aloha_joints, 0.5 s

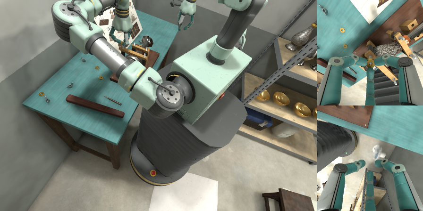R joints 133 65 -117 119 -106 113 -89, 383 -342 1030, 0 0 -100, 21 -98 0, 27, tips 0 -22 147, 18 11 147, -18 10 147. L joints 106 17 -94 94 -110 109 -36, 481 31 993, -1 0 -100, 21 -98 0, 18, tips 0 19 132, 15 -8 132, -14 -8 132. Torso joints 307. Base. Camera -83 478 1522, 27 -50 -83, -71 -68 18
[1.845, 0.299, -1.640, 1.646, -1.920, 1.905, -0.634, 0.13, 0.000, 0.019, 0.132, 0.015, -0.008, 0.132, -0.014, -0.008, 0.132, 2.329, 1.134, -2.046, 2.082, -1.858, 1.981, -1.554, 0.19, 0.000, -0.022, 0.147, 0.018, 0.011, 0.147, -0.018, 0.010, 0.147, 0.307, 0.000, 0.000, 0.000]

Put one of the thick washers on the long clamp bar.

[1.807, 0.317, -1.635, 1.685, -1.949, 1.864, -0.592, 0.03, 0.000, 0.016, 0.131, 0.011, -0.007, 0.130, -0.011, -0.006, 0.130, 2.329, 1.135, -2.046, 2.082, -1.858, 1.980, -1.554, 0.19, 0.000, -0.022, 0.147, 0.018, 0.011, 0.147, -0.018, 0.010, 0.147, 0.307, 0.000, 0.000, 0.000]
